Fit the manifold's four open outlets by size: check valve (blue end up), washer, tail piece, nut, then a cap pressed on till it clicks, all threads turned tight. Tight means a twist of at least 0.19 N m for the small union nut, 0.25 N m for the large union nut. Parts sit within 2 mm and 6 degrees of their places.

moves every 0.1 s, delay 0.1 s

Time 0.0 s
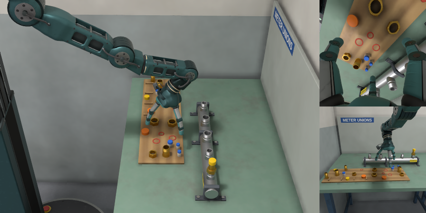C537 R512764573500600500600500509148t500416653i573542653m427542653e469681565

hold
R500501502500499499500t500506500i495497500m505497500
R501502505501496499500t500512500i490494500m510494500
R502503509503492497500t500511500i490494500m510494500
R504504514504488496500t500508500i491495500m509495500
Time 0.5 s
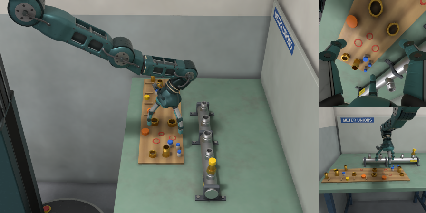C537 R512764574501600501599499513133t500425653i565537653m435537653e469681565

R502507518504486495500t500506500i491495500m509495500
R503506521505484494500t500505500i491495500m509495500
R501506521505483494500t500506500i491495500m509495500
R501505521505482494500t500507500i491495500m509495500
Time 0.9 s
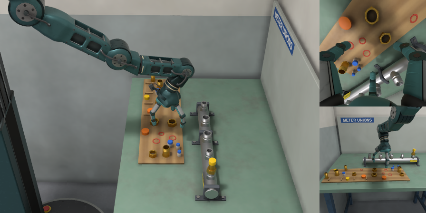C537 R514766581507599508595491530113t500433653i555532653m445532653e466685568

R500505521504482495500t500508500i490494500m510494500
R499505521504482495500t500508500i490494500m510494500
R498504520504482495500t500508500i490494500m510494500
R496504520504482495500t500508500i490494500m510494500
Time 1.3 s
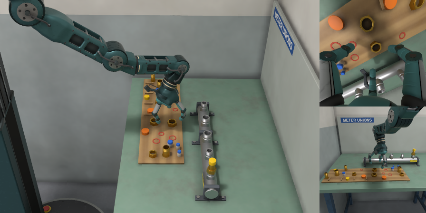C537 R514768590511598516583482553089t500442653i544525653m456525653e461689572

R495503519503482496500t500508500i489494500m511494500
R495503519503482496500t500510500i489494500m511494500
R495502518503482496500t500512500i489493500m511493500
R493503518503482496500t500512500i489494500m511494500
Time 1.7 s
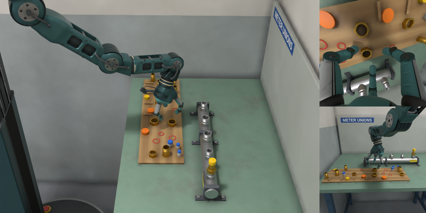C537 R512770599512596525563473573059t500455653i530517653m470517653e457693574

R492502517502482496500t500513499i494497499m506497499
R491502516501482496500t500513499i496498499m504498499
R491501515501481496500t500502499i497498499m503498499
R490501515501481497500t500510496i484491493m516491493
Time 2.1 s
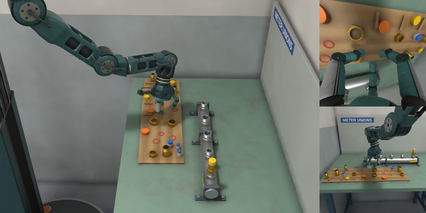C537 R508771606510595530540468586036t500471652i521512652m479512652e451697577

R490501514501482497500t500502500i499500500m501500500
R489501513501482497500
R488501512500481497500t500500502
R488501511499481497500t500504499i496498498m504498498
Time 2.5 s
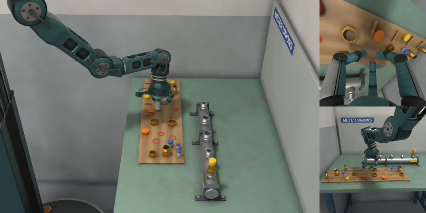C537 R504771611506594533517466593027t500474652i517510651m483510651e446700578

R488501510499482497500t500518492i478487487m522487487
R488500510499482497500t500501501i502501501m498501501
R487500509499481497500
R487499508498481497500
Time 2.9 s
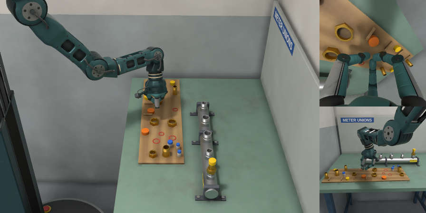C537 R498771616500595533487468594013t500481650i511507649m489507649e441703579

R487499506498482497500t500497501
R488499506498482497500
R487500505497482497500
R488499504497482497500
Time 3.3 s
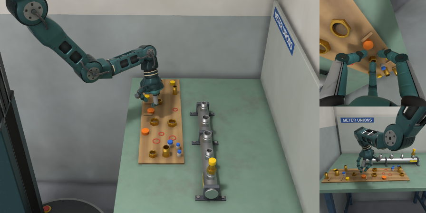C537 R494771618496595530464471589030t500476653i520511652m480511652e436706579

R487498503496482497500
R488497503496482496500
R488498502496482496500
R489498501496482497500
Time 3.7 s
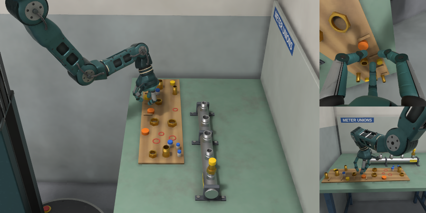C537 R488770620494597522438479576030t500476653i520512652m480512652e430709578

R489497500495482497500
R489496499494482496500
R490496499494482496500
R490495498494483496500
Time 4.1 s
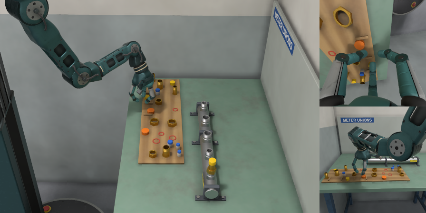C537 R483769619494599513420488558030t500476653i520512652m480512652e425711577

R491495498494484496500
R492495497494484496500
R494496497495487497500
R496496498496490497500
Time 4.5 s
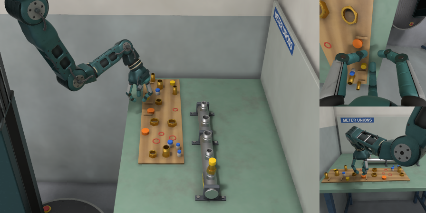C537 R480767618498600504409496541030t500476653i520512652m480512652e420713575

R497498499497494498500
hold
R500500500
hold
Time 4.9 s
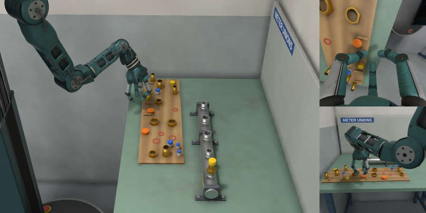C537 R479766618500600500405501532030t500476653i520512652m480512652e418714574

hold
B504500504
B515500514
B531501528
R503501501 B545502540
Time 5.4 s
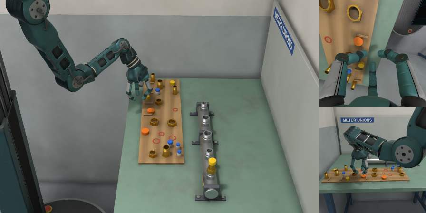C537 R480765620501600500404501530030t500476653i520512652m480512652e420714575

R505503502 B555502548
B560503552
B560503554
R498499501 B556503551
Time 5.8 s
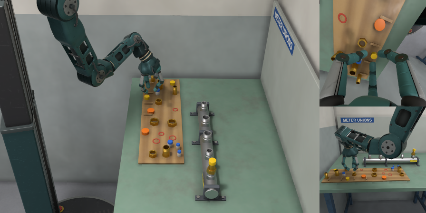C537 R492766635500600500402500518030t500476653i520512652m480512652e437714583

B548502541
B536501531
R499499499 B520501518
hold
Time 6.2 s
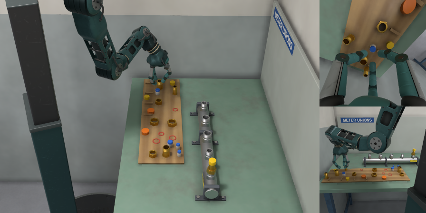C537 R500766652500600500400500505030t500476653i520512652m480512652e453714594

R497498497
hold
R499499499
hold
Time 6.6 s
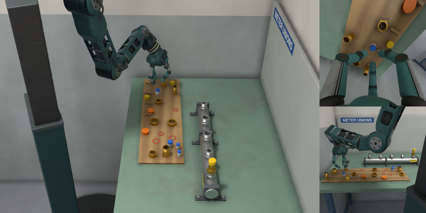C537 R500766653501600500400501504030t500476653i520512652m480512652e454714595

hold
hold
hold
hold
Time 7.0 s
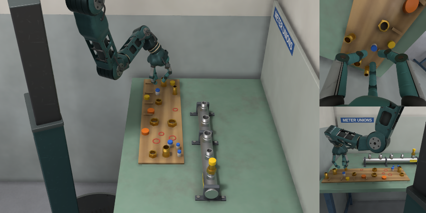C537 R501766653500600500400500504030t500476653i520512652m480512652e454714595

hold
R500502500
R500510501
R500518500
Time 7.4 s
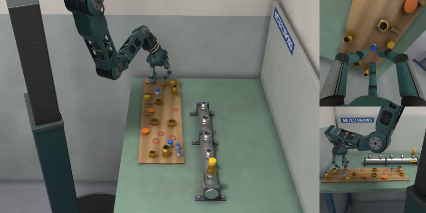C537 R500766653500600500400500504030t500476653i520512652m480512652e454714595

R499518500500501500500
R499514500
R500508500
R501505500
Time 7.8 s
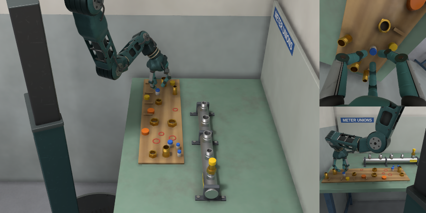C537 R500773653500600500400500505030t500476653i520512652m480512652e454714595

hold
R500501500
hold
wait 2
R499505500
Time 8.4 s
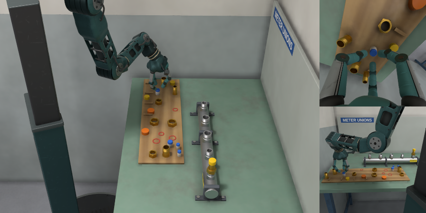C537 R500774653500600500400500505030t500476653i520512652m480512652e454714595

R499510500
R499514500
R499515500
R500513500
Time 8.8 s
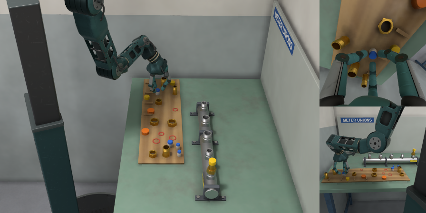C537 R500779653500600500400500505030t500476653i520512652m480512652e454714595

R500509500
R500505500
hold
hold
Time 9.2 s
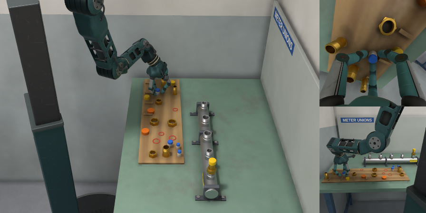C537 R500782653500600500400500505030t500476653i520512652m480512652e454714595

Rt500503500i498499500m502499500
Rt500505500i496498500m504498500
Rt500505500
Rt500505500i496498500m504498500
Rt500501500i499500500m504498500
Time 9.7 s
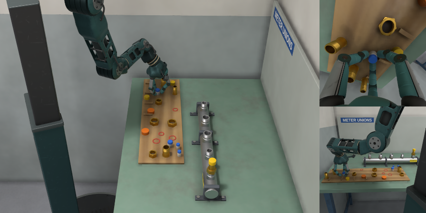C537 R500782653500600500400500505023t500480653i517510653m483510652e454714595

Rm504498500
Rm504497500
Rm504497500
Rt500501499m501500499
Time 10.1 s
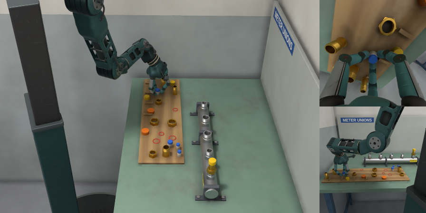C537 R500782653500600500400500505020t500481653i517510653m487508653e454714595

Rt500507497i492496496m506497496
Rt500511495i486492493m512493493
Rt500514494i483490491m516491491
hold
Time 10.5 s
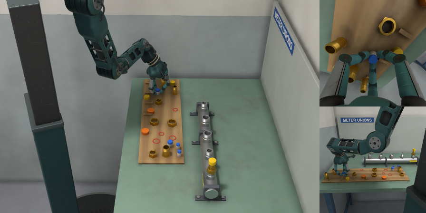C537 R500782653500600500400500505016t500482652i516509652m488507652e454714595

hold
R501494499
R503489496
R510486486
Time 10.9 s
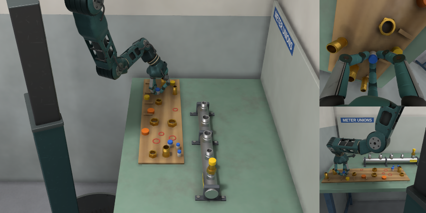C537 R500781653500600500400500505015t500483652i516509652m489506652e454714595

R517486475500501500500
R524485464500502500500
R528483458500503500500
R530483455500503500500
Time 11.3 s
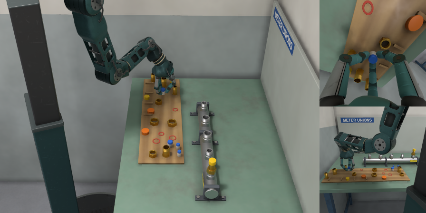C537 R508774642500600500400500507015t500483652i516509652m489506652e454716589

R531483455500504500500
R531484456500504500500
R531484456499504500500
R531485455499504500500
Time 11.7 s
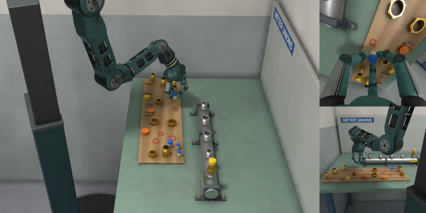C537 R519768626500600501401500512015t500483652i516509652m489506652e454717581

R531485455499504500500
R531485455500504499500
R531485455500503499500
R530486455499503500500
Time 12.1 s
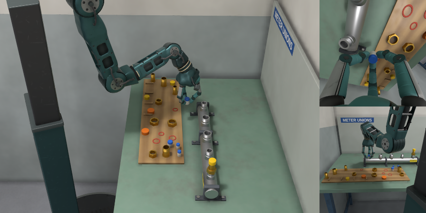C537 R534761605500600501402500518015t500483652i516509652m489506652e458717578

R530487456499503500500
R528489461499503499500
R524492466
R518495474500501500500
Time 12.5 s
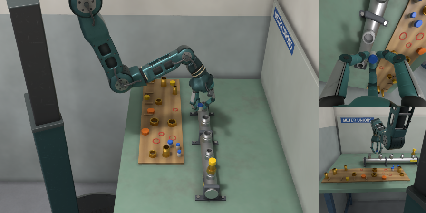C537 R546756587500600500402500522015t500483652i516509652m489506652e465715576

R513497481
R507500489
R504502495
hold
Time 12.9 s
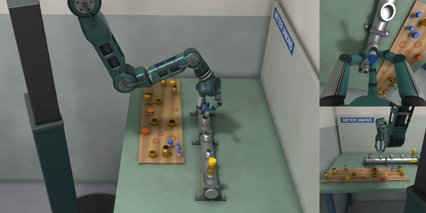C537 R550755580500600501402500522015t500483652i516509652m489506652e470714574

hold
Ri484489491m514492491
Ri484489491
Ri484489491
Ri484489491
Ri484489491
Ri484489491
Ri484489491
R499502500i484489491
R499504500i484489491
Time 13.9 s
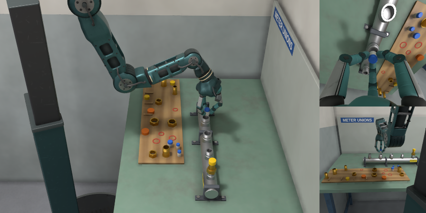C537 R551756580500600500402500522015t500483652i516509652m489506652e470714574

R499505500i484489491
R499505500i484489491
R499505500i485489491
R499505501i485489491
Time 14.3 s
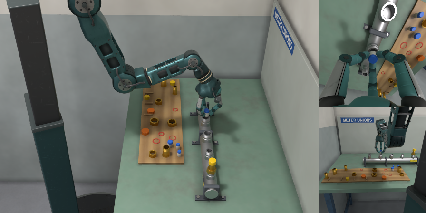C537 R550757580500600500402500522015t500483652i516509652m489506652e469714574

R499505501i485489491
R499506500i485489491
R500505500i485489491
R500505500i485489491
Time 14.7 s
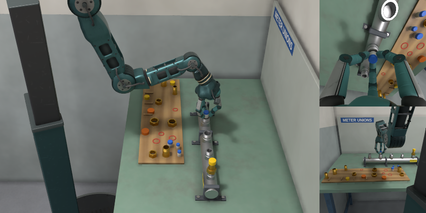C537 R550760580500600500402500522015t500483652i516509652m489506652e469714574

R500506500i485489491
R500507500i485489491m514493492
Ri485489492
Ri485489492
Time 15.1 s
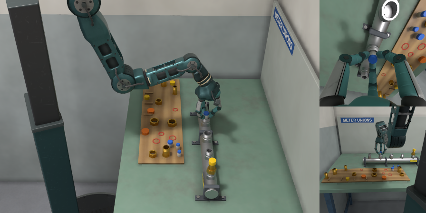C537 R550761580500600500402500522015t500483652i516509651m489506651e469714574

Ri485489492
Ri485489492
Ri485489492
R500503500500500500500i485489492
R500501500t500510495i489492494m511494494
R500500500t500503498i496497498m504498498
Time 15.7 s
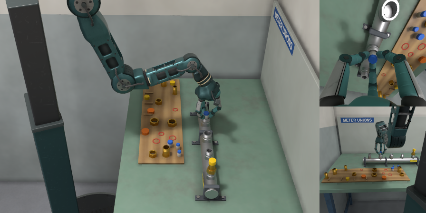C537 R550761580501600500402501522015t500483652i516509652m489506651e469714574

Rt500499500i501500500m499500500
Rt500499500
Rt500498500i501501500m499501500
Rt500498500i502501500m498501500
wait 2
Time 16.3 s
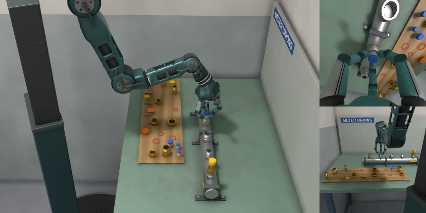C537 R550761580500600500402500522022t500479652i518511652m487508652e468714574

R500499500i499500500m496502500
R500492499m496503500
R500485498
R501482498i500500501
R501484498t500499500
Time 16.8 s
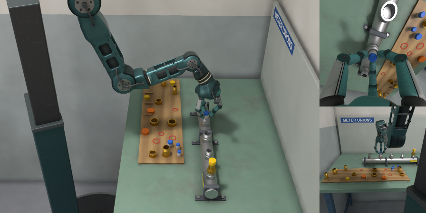C537 R550758580500600500402500522025t500479652i518511652m483510652e469714574

R501490499
R500496500
hold
Rt500503500i497498499m501499500
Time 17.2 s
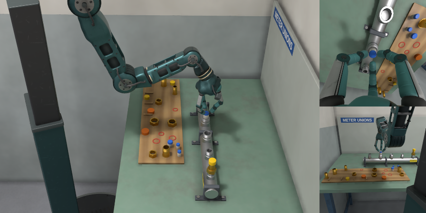C537 R550753579500600500402500522026t500478652i519511653m482510652e470714574

Rt500505500i495497499m503498500
hold
Rt500505500i496498500m503498500
Rt500505500i496498500m503498500
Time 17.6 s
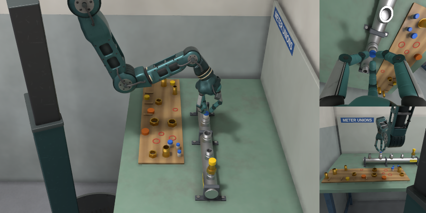C537 R550753579500600500402500522019t500482652i515508652m484509652e470714574

Rt500505500i496498500m503498500
Rt500505500i496498500m503498500
Rt500505500i496498500m504498500
Rt500505500i496498500
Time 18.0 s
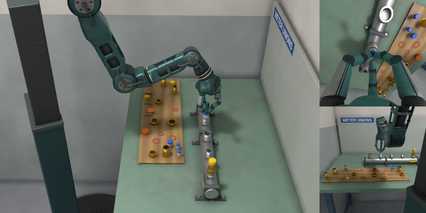C537 R550753579500600500402500522009t500488652i511506652m487507652e470714574

Rt500505500i496498500m504498500
Rt500504500i496497500m504498500
Rm504498500
R500501500m504497500
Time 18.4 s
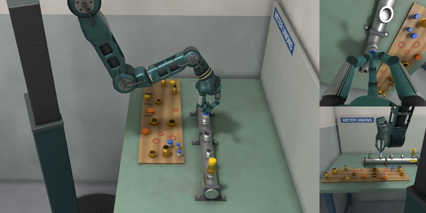C537 R550753579500600500402500522001t500493653i508504653m491505653e470714574

R500506500t500504498i496498498m502499499
R500512500t500507497i493496496m505497497
R499515500i493496496
R499517500t500508496i491495495m507496496
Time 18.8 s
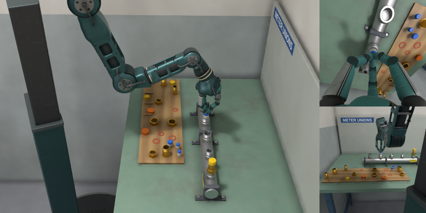C537 R550754579501600500402501522000t500493654i507504653m492504653e470714574

R499518500t500509496i491495495m507496496
R499518500
R499516500
R498515500
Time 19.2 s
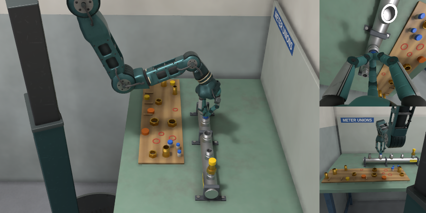C537 R551758579502600500402501522000t500493654i506503652m493504652e469714573

hold
hold
R498516500
R498517500
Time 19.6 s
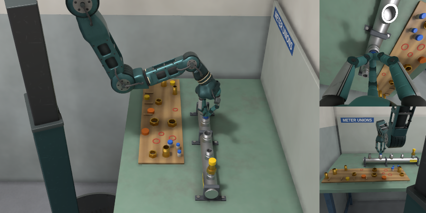C537 R551758579502600500402502522000t500493654i506503652m493504652e469714573

R498518500
R498519500
R498520500
R498521500
